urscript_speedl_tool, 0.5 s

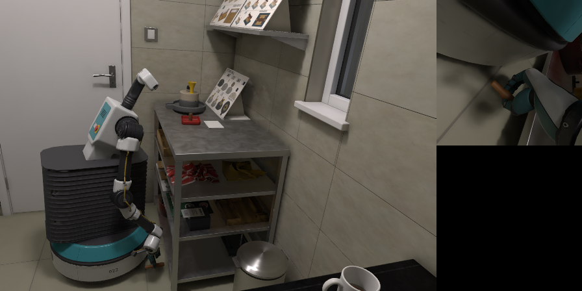R -267 1337 1427, 27 96 -8, -37 18 91, 19, tips 16 32 124, 24 66 126, 6 65 125, -10 42 56, -22 42 51. Base. Camera 1390, 3 36 93, 100 -8 0

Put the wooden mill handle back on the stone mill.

speedl(in_tool([0.028, -0.077, -0.089, 0.00, 0.00, 0.00]), a=5)
rq_move(246)
set_thumb([0.000, 0.007, -0.004])
set_index([0.001, -0.003, -0.002])
set_middle([0.001, -0.002, -0.001])
set_ring([0.000, 0.000, 0.000])
set_little([0.000, 0.000, 0.000])
set_base([0.000, 0.000, 0.000])
